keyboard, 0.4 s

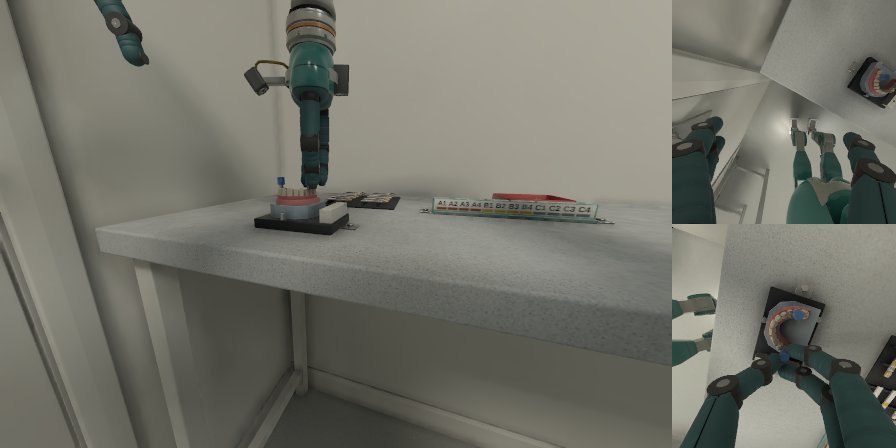R -31 10 317, -1 100 0, -1 0 100, 0, tips 0 -10 146, 12 11 147, -12 1 143. L -267 -111 239, 0 100 0, 99 0 10, 126, tips 0 75 145, 12 -74 147, -12 -74 147. Base. Camera 82, 0 24 97, 100 0 0

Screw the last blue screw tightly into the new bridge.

R> z6 thumb 0 -4 0 index 0 3 0 middle 0 3 0
